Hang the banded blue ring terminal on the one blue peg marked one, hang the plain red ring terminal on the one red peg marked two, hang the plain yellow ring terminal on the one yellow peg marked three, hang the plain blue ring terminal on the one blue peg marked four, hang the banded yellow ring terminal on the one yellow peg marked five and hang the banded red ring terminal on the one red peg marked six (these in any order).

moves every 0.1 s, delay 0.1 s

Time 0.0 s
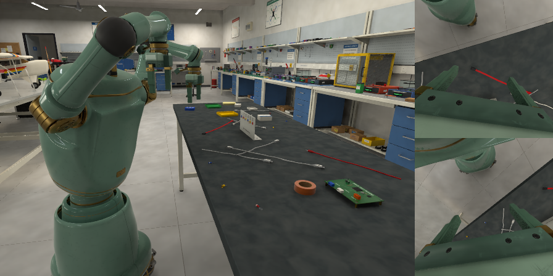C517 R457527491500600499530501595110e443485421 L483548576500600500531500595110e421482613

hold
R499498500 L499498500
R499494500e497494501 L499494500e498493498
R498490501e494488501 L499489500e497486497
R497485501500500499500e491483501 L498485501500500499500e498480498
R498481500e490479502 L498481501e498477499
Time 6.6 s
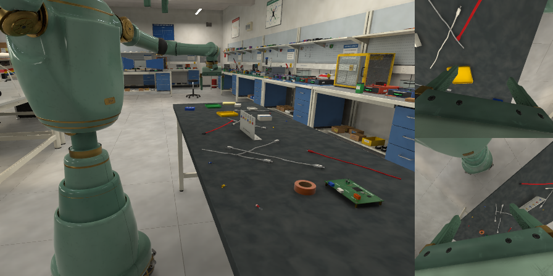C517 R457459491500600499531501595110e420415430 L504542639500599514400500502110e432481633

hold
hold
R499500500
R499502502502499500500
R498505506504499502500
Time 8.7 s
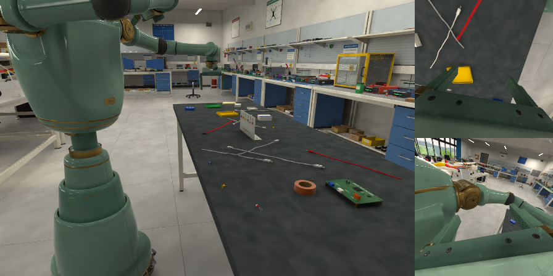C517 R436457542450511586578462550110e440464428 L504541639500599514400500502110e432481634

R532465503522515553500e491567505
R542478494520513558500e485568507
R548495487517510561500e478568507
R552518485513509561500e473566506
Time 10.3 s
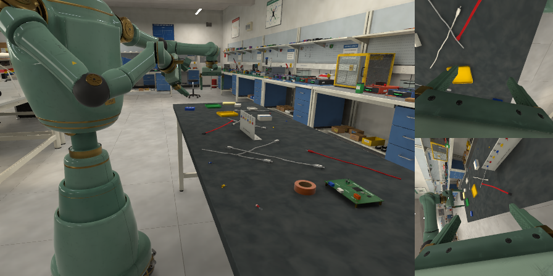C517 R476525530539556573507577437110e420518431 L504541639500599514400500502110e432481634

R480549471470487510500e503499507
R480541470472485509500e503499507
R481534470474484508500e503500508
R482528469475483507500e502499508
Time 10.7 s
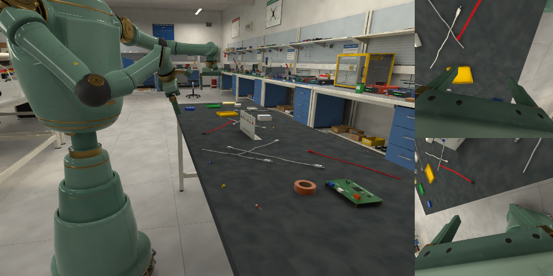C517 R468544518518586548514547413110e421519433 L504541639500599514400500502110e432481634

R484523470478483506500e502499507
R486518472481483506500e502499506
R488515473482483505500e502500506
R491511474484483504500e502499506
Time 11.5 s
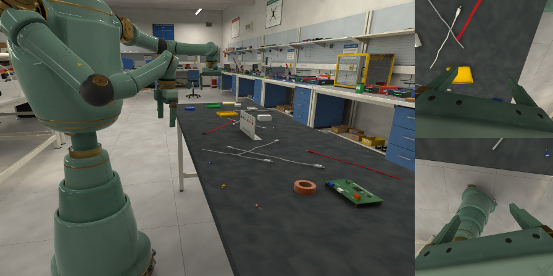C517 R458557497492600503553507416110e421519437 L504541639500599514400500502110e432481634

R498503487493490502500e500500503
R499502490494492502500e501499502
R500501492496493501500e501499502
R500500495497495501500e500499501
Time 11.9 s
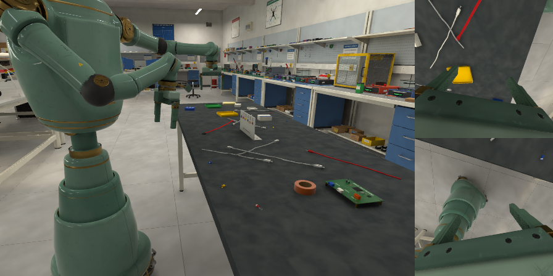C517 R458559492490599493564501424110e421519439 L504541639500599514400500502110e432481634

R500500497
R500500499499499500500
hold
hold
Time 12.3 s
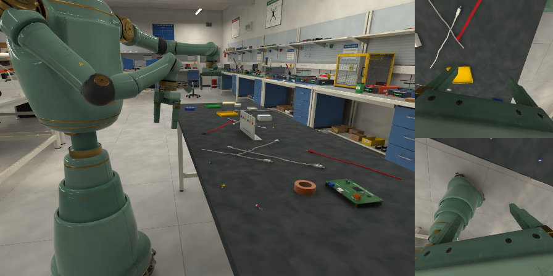C517 R458559491490599490567500426110e421519439 L504541639500599514400500502110e432481634

R499500500
B503502497
B507504493
B512506489
B516507485
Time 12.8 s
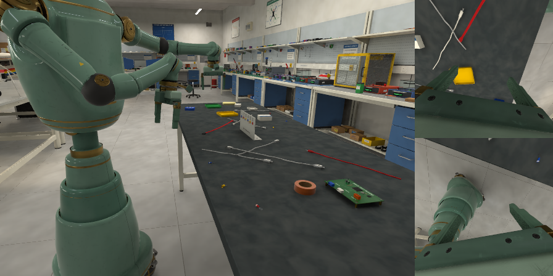C517 R460559490490599490566500425110e422519439 L508541638501599514400500504110e434481633

B520509481
B523511478
B526512475
B528513473
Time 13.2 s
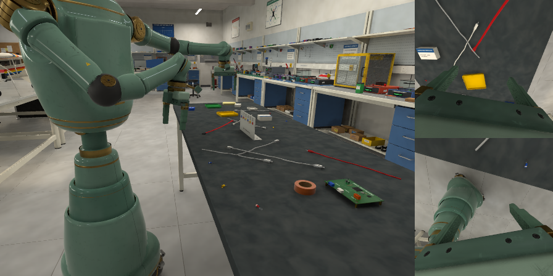C517 R468559486489599491562500422110e427519437 L525541631501599514400500509110e449481631

B530514471
B532515470
B532515470
B531515470
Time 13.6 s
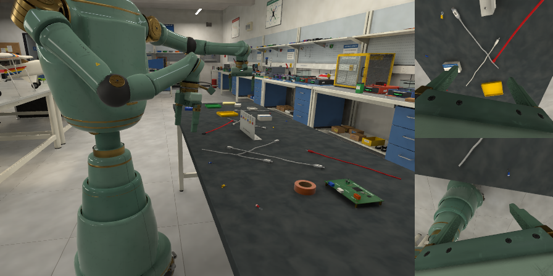C517 R480559480488599492555500417110e435519434 L548541619502599514402500518110e473481625

B531515470
B529514472
B528513474
B525511477
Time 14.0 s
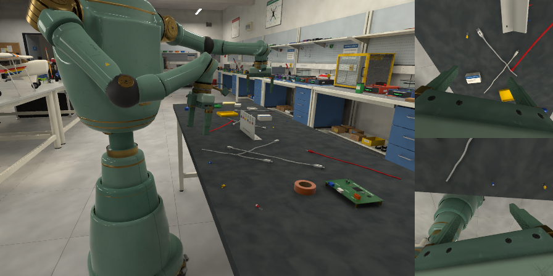C517 R491559472488599493548500412110e442519431 L571541606503599514403500526110e497481618

B521510480
B517509483
B514507487
B510504491
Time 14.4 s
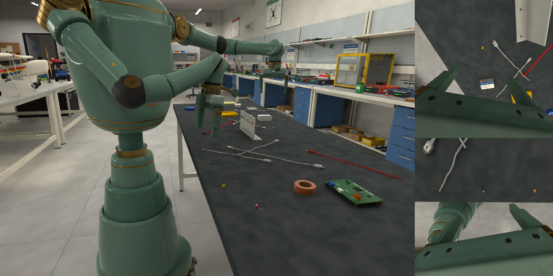C517 R498559467487599494543500410110e447519428 L585541595504599513405500531110e513481611

B505502495
hold
hold
hold
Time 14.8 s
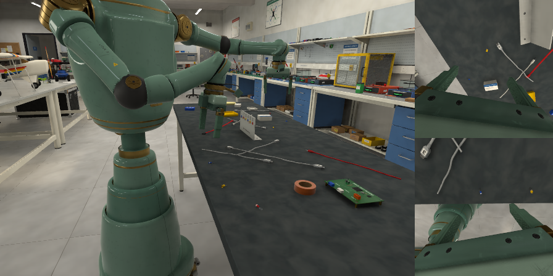C517 R499559465487599494542500409110e449519427 L588541593504599513405500533110e518481609

hold
hold
hold
R499500500500500500483 L499500500500500500491
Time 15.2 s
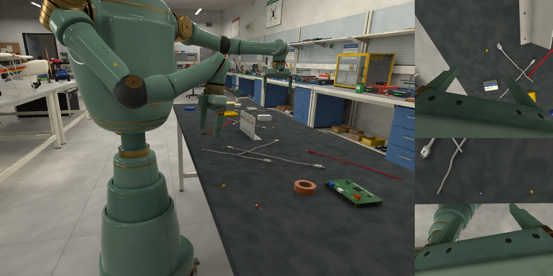C517 R500559465487599494542500409110e449519427 L588541593504599513405500533110e518481609

R499505500 L500507500
R500511500500500500460e497505503 L500516500500500500460
R500521501500500500460e495506503 L500529501500500500460
R500528501500500500460e493509506 L500541501500500499460
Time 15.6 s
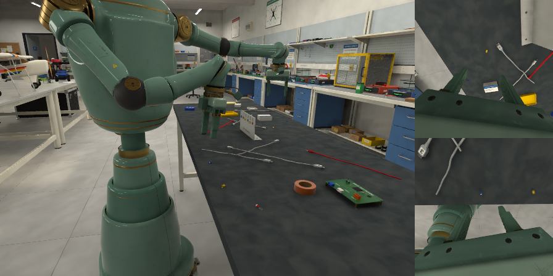C517 R500562465487599494542500409053e448520428 L588546593504599513405500533061e518483609

R500528500500500500466 L500548501500500499460
R500523500 L500549501500500500487
R500516500 L500542501
R499510500500500499500 L500534501500500499500
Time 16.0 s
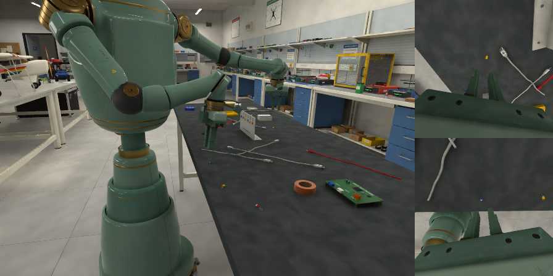C517 R500573466487599494542500409019e445524431 L588566594504599513405499533019e517495604

R499504499 L500523500
R499501500 L500513500
L500506500
hold
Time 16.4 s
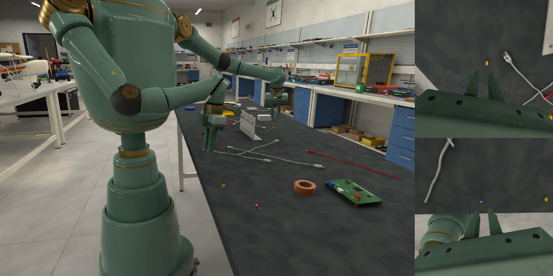C517 R499575466487599494542500409019e444525432 L588575594504599513405500532019e517501601

hold
hold
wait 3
R500506500 L498506501500499500500
R499513501 L497513501500498500500
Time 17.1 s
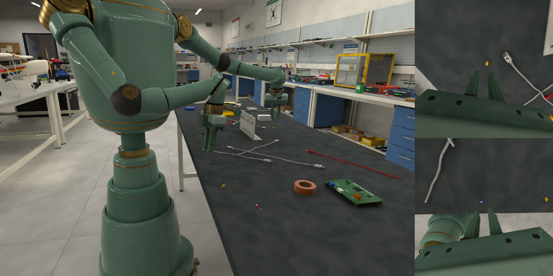C517 R500575466488599494542500409019e444525432 L588575594505599513405500532019e517501600

R499519503 L497520501500497500500
R499522503 L498522502500496500500
R500521502501500500500 L498521502
R500516501 L499517501
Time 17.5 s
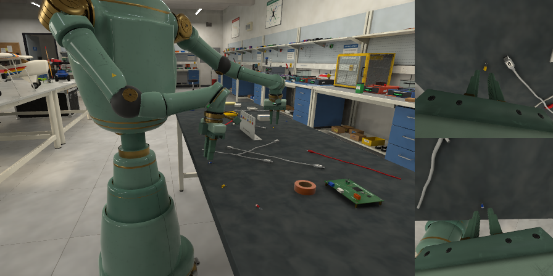C517 R499583466487599494542500409019e443527434 L587584594503599513404500528019e517505597

R500510500 L499511500
R499507500 L500506500
hold
L500501500
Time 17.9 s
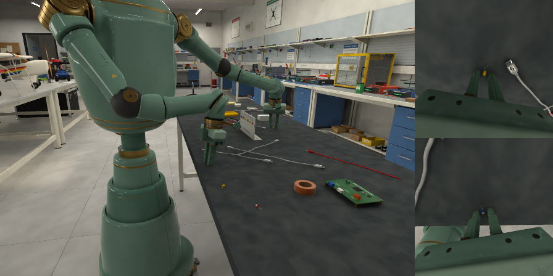C517 R499587467487599494542500409019e443528435 L587588594503599513404500528019e517508595

L500500500
hold
R499501500500500500481 L500500500500500500481
hold
hold
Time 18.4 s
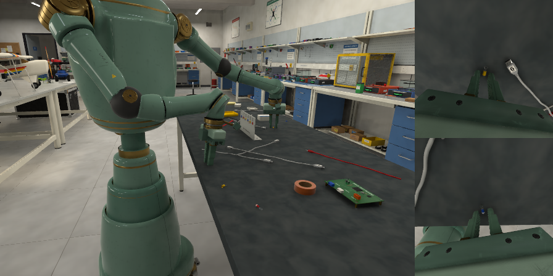C517 R499587466488599494542500409007e442528435 L587588594503599513404500528006e517508594

hold
R499500501 L500499500
R499497501 L499496500
R499492500 L499491500
R500485500 L499485500
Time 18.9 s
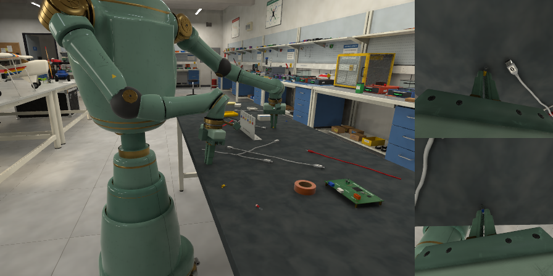C517 R499587467487599494542500409005e442528435 L587588594504599513404500528006e517508595

R500480499499501499500 L499480499500501500500
R500476495497504495500 L500477500499509499500
R500474488493509491500 L500475499498520499500
R498474471490515484500e482504478 L500465498498533498500
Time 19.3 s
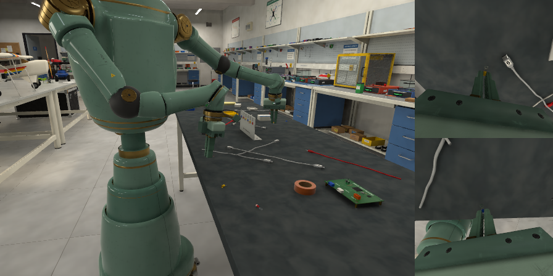C517 R499579466491599493540497408004e442527433 L587580594505599513405501533006e516504600

R496475453488519478500e470506468 L500456496498543496500
R494480442488520475500e461505462 L498452489499548495500e488462528
R494484438489520473500 L495455480501549494500e486472522
R494487437491520472500 L491466469503549492500
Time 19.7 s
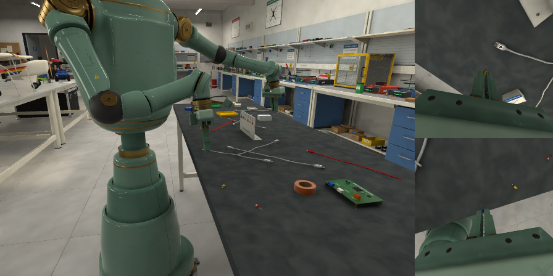C517 R498569449516596478513476404004e431529420 L587564593516599505437506577006e512490611

R494486438493519471500 L488478460504548491500
R493485438495517469500 L486488455505547490500
R493484438496516468500 L485494452506547488500
R493484439498515467500 L485498452507546487500
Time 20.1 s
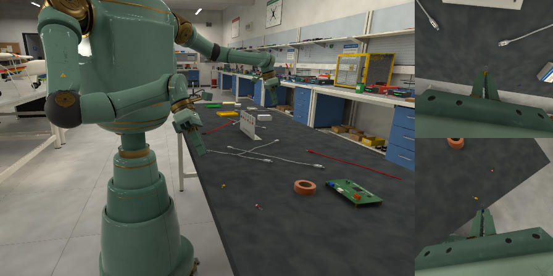C517 R496564424544581461474470408004e412526404 L583553578528596495502505600006e505490616

R493484441499513467500 L484499452509545486500
R493484446500510469500 L484499452510545484500
R493486454501507474500 L484498453511543483500
R495491467501505481500 L485498453513542482500
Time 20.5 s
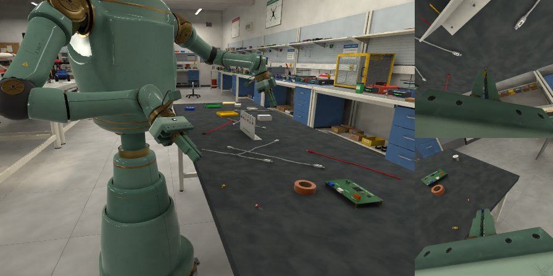C517 R493557400567554450447488416004e392518394 L577552558540590484563486577006e503493616

R497494479500503488500 L485498453514542481500e508504493
R499497489500501494500 L484499452515541480500
R499499497500500498500 L484499453516539479500
L485498453518539477500
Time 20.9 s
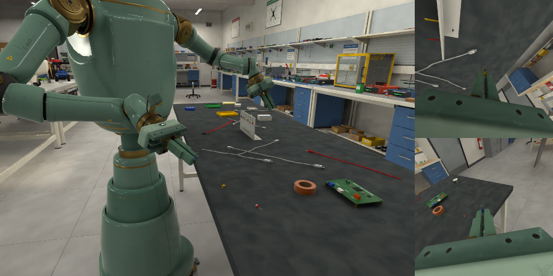C517 R492554390574541447442499418004e385515392 L571552538551582475586454523006e506495613

L485498453519538476500
R500500500 L485498454519536475500
L484498453520535474500
L485497453522533473500
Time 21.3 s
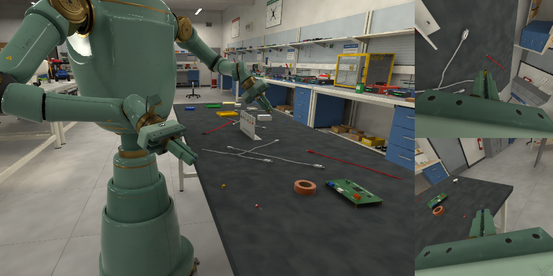C517 R492554390574541447442500418004e385515393 L565551518560572465562431463006e509504606

L485497452523532472500
L485497453524531471500
L485498454524529471500
L484498454525527470500
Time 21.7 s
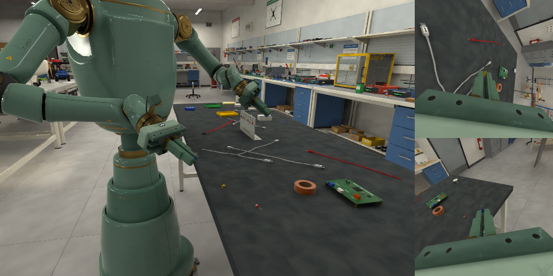C517 R492554390574541447442500418004e385515393 L558550498568560457507437423006e512515593

L484498454525526470500
L486498458524522471500
L488498464521518475500
L491498475515513482500
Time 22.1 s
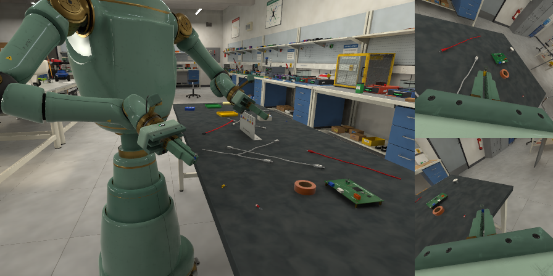C517 R492554390574541447442500418004e385515393 L552549478574546451456477413006e515522578

L494499485509508489500
L497500494504504495500
L499499498
hold
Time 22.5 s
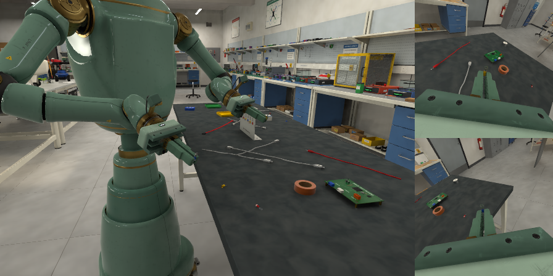C517 R492554390574541447442500418004e385515392 L550549471575540448443500418006e517523572

hold
hold
B499502506
B496504516
B492507527
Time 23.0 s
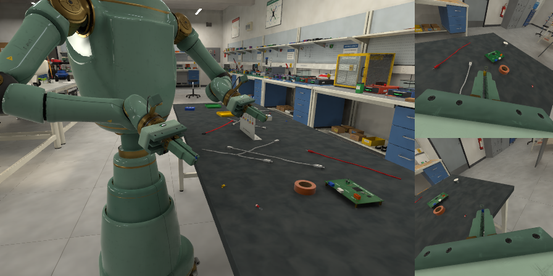C517 R493555391575541448443500418004e386515393 L550549472575541448443500418006e517523573

B489510538
B486512549
L500500501 B483514559
B480516566
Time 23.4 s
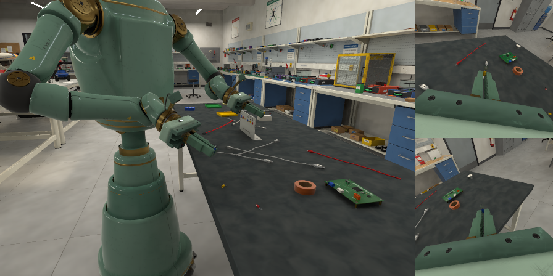C517 R505554407581541457453500412004e397515395 L552549494581541458454500411006e508523588

B478518573
B477519578
B476520581
B476520582
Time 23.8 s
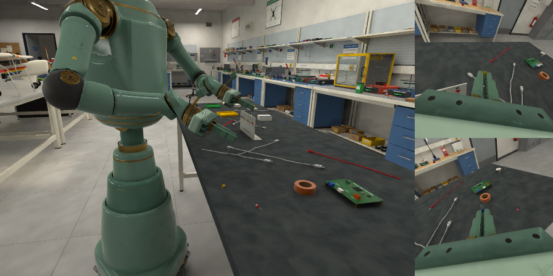C517 R522554438588541476474500404004e417515403 L548549534588541476474500404006e487523615

B476520581
B476520580
B478518575
B480517569
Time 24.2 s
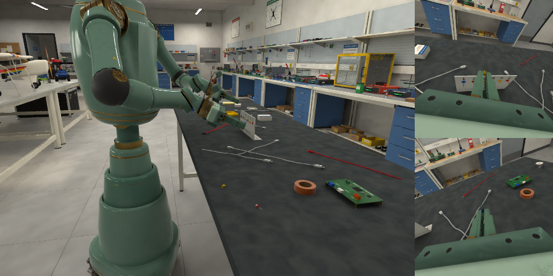C517 R531554476591541496496500400004e438515418 L535549575591541497497500400006e456523639

B481516563
B484514554
B487511544
B491508532
